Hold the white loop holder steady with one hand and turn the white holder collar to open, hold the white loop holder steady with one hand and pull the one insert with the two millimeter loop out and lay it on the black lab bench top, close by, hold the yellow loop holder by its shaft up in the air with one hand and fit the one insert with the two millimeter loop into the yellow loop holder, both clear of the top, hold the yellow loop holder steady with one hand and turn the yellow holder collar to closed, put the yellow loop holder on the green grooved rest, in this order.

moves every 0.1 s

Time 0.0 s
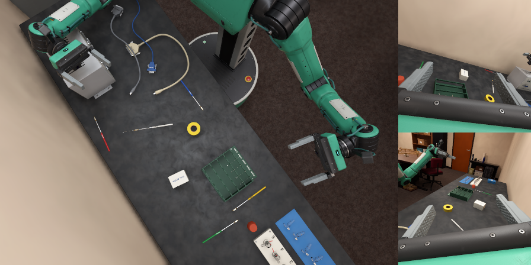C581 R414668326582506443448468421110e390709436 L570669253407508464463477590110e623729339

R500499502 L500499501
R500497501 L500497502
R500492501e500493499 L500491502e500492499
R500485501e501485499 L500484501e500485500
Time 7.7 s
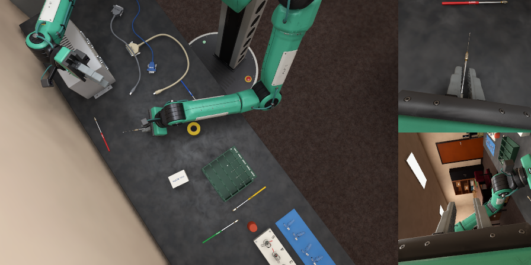C581 R426657315587503450495600498031e387671434 L436734294431571488484501599012e563711323

hold
L501502500500500500488
hold
hold
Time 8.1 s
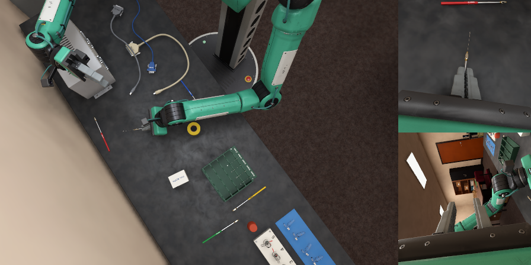C581 R426657315587503450495600497031e387671434 L436734294431571489484500599003e563711324

hold
hold
R501500500502500499500 L501498499
R502501499504500497500 L501494499
R503503499508500495500 L504482499499502500500
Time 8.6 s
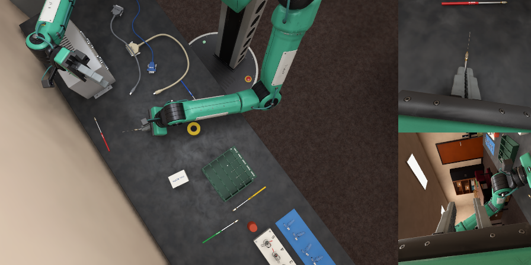C581 R426657315587503451497600501031e387671434 L436733294431571488484500599003e563711323

R505505499512500493500 L510471498498503500500
R506505498515500492500 L517463497497505500500
R506506497516499491500 L523460496495508501500
R505507496516499491500 L527458495494509501500
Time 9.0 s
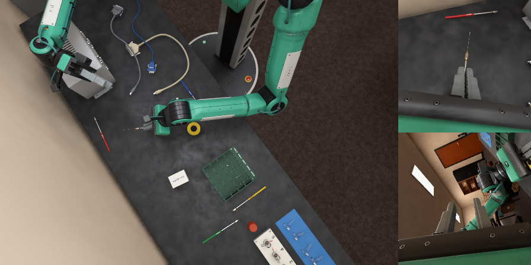C581 R428660314588503452509597522031e386670432 L443719292430571490491506599003e569707316

R505507496516500491500 L529459494494510501500
R505506497516500491500 L531460494494511501500
R505506498516500491500 L533460494494511501500e528479479
R505506498516500491500 L535462493493511501500
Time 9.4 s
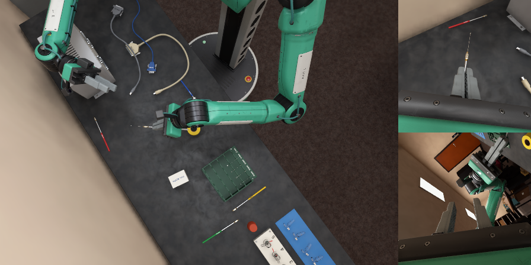C581 R430663312588502453522587545031e386669431 L456702289428569494507515599002e581698306

R505506497516499491500 L536464493492512501500
R505507497516499492500 L537467492492513501500
R505507497516500492500 L538471492492513501500
R504507498516500491500 L539476492492513501500
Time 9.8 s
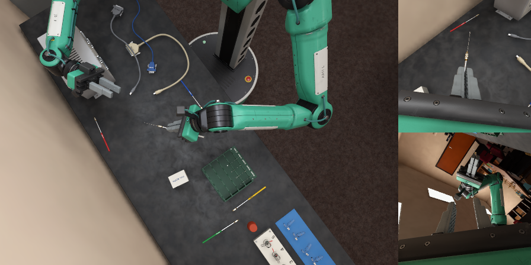C581 R432667310589502454532570564031e386668429 L472688286426567500524527593003e598685299

R504506498516500491500 L538480493492513501500
R504506497516499492500 L531486494493510501500
R504506497516499492500 L520492497495507501500e519487503
R504507498517500491500 L510496499
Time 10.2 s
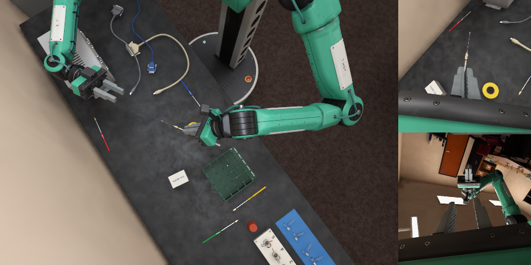C581 R433670308590501456539547579031e386667426 L485682283425566504538537585003e613674299

R504507498516500491500 L503498500
R504506498516499492500
R505506497516499492500
R504506497516500492500
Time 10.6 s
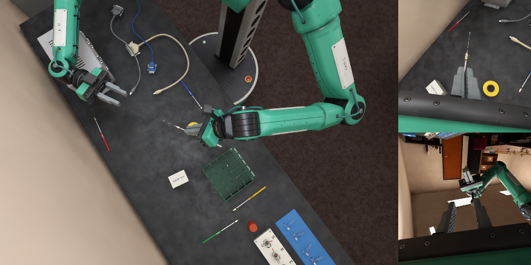C581 R435673306590501457542520588031e387666424 L486681282425566505538537585003e614674299

R504507498517499492500
R505506498516499492500
R506506497515500492500
R512506495513500494500
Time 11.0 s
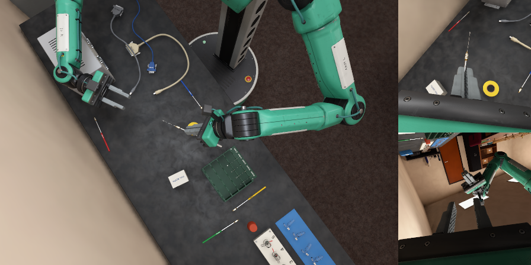C581 R437676305591500458542493590031e387665421 L486681282425566505538537585003e614674299

R520507492509499496500
R529507487504499498500
R537508484502500499500
R539508484
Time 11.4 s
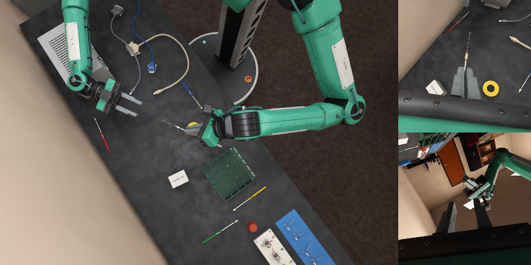C581 R447679300591500459541483590031e391667414 L486681283425566505538537585003e614674299

R538506484
R534504486
R531502488
R527501489
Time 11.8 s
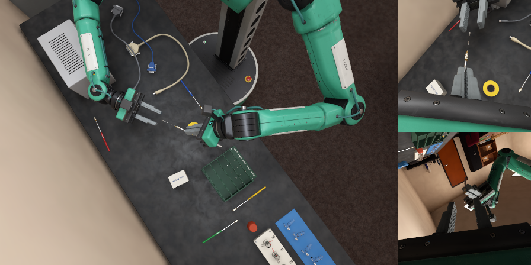C581 R465682292591500458541482590031e398670406 L486681282425566505538537585003e613674299

R525500490
R520499492
R514498496
R507498499
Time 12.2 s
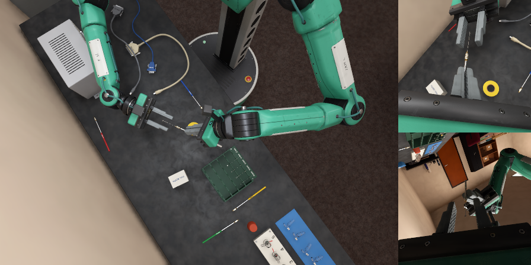C581 R473682288591500458541482589031e402671401 L486681282425566505538537585003e613674299

hold
hold
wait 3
L500499502
R499499502
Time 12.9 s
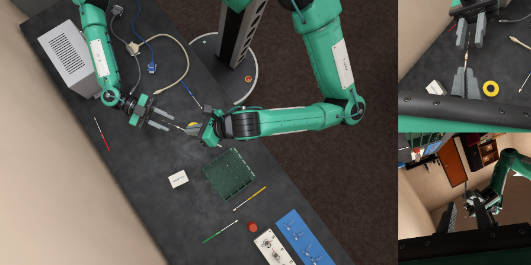C581 R474682288591500458541482589031e402671401 L486681283425566505538537585003e613674299

hold
hold
R502499501
R505498500499500500497
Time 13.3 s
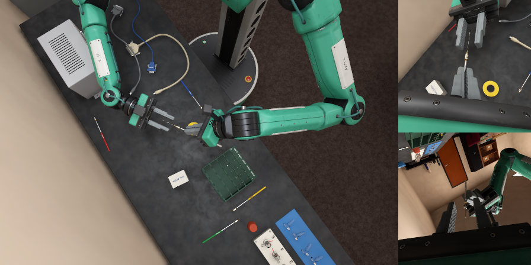C581 R474682287591500458541482589031e402671401 L486681283425566505538537585003e613674299

R509497498500499501500
R512497496500499501497
R512497496
R510498497500499500497
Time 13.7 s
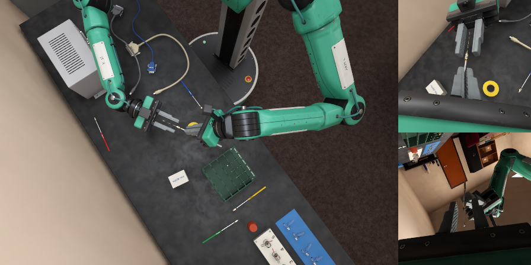C581 R479681285591501459540483590022e404670398 L486681283425566505538537585003e613674299

R507498499
R504499500500500500497
R502499501
R501499501500500500497
